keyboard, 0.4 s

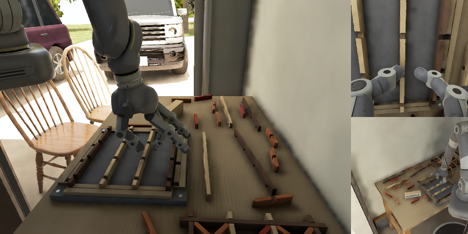R -86 320 492, 12 99 8, 99 -12 -9, 18, tips 0 -23 176, 30 107 170, 0 19 178, -30 106 170. Base. Camera 396, -1 44 90, 100 3 0

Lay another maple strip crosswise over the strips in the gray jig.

> d92 r18 w46 k3 j1 x1 thumb 0 2 0 index 0 10 -10 ring 0 9 -7
